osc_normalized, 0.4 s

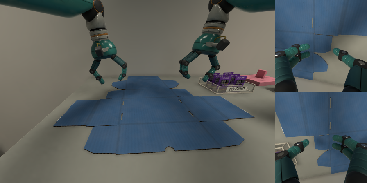R 590 -220 941, -3 14 -99, -5 99 14, 59, tips 0 -40 140, 12 36 136, -12 36 136. L 612 104 925, 2 -16 -99, -5 99 -16, 59, tips 0 40 140, 12 -36 136, -12 -36 136. Base. Head 0 25. Camera 200 0 1065, 91 0 -42, 0 -100 0

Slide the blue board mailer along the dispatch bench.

[0.214, -0.072, -0.121, 0.024, 0.004, 0.009, 0.13, 0.000, 0.015, -0.009, 0.000, -0.008, -0.004, 0.000, -0.008, -0.004, 0.000, 0.000, 0.000, 0.000, 0.000, 0.000, 0.14, 0.000, -0.020, -0.010, 0.000, 0.012, -0.003, 0.000, 0.012, -0.003, 0.000, 0.000, 0.000, 0.000, 0.000]
